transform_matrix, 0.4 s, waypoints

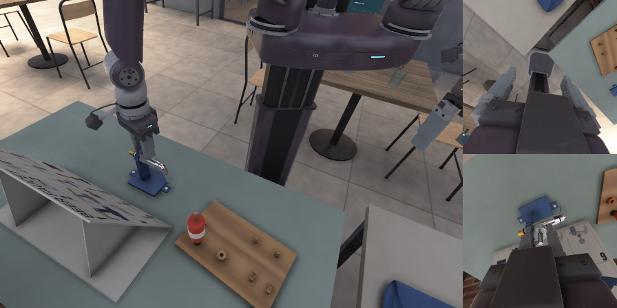R 212 -524 134, 0 0 -100, 74 67 0, 28. L 405 84 309, 0 0 -100, 0 -100 0, 94. Base. Camera 689 -394 583, -70 15 -70, 14 99 7
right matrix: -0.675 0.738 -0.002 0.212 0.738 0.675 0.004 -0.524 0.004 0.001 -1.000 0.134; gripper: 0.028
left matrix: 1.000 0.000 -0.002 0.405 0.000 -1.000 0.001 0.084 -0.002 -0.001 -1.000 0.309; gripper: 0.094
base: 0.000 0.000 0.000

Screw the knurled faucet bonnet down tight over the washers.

right matrix: -0.637 0.771 -0.001 0.213 0.771 0.637 0.002 -0.526 0.002 0.000 -1.000 0.134; gripper: 0.000
left matrix: 1.000 0.000 -0.003 0.406 0.000 -1.000 0.000 0.083 -0.003 0.000 -1.000 0.309
